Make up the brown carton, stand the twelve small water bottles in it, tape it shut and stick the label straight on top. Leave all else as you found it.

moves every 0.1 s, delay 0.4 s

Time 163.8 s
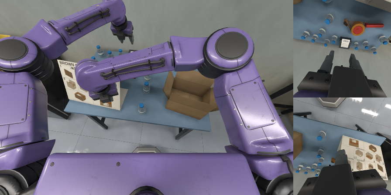C560 R459614314494598519404500472000e547544302 L474598399507590543401500516049e425550308 E500560

B500500577
B500500569
B500500561
L502500500 B500500551
B500500540
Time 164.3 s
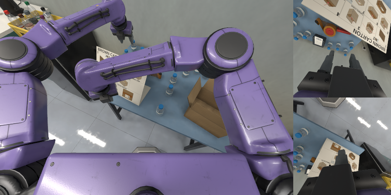C560 R459614314495598519404500472000e547544302 L474598399507590543401500516049e425550308 E500560

L503500500 B500500527
R502499500 B500500514
R503499500500501500500 L504500500 B503500501
B510500487
R502500501 B521499473
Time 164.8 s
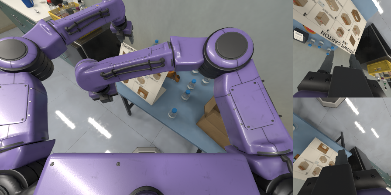C560 R459614314495598519404500472000e545544303 L474598399507590543401500516049e424550307 E500560

R502501504 L503502503500501500500 B532499458
B542498447
L503503505 B551497437
R502501503 L503502503 B558496427
L504500501 B562496422
